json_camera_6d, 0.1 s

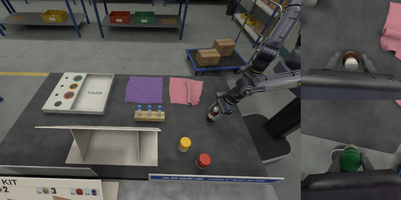R 566 -84 882, -1 63 78, -29 -74 60, 50. L 351 76 820, -35 61 72, -5 -77 63, 59. Base. Camera 747, 1 -63 -77
{"right": {"position": [0.566, -0.084, 0.882], "rotation": [-0.957, 0.221, -0.187, -0.289, -0.743, 0.603], "gripper": 0.050}, "left": {"position": [0.351, 0.076, 0.820], "rotation": [-0.936, -0.186, -0.300, -0.048, -0.774, 0.631], "gripper": 0.059}, "base": [0.000, 0.000, 0.000]}

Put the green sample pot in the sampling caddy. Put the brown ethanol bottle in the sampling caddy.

{"right": {"position": [0.566, -0.084, 0.882], "rotation": [-0.957, 0.221, -0.188, -0.289, -0.743, 0.603], "gripper": 0.047}, "left": {"position": [0.350, 0.076, 0.820], "rotation": [-0.936, -0.187, -0.300, -0.048, -0.774, 0.632], "gripper": 0.036}, "base": [0.000, 0.000, 0.000]}
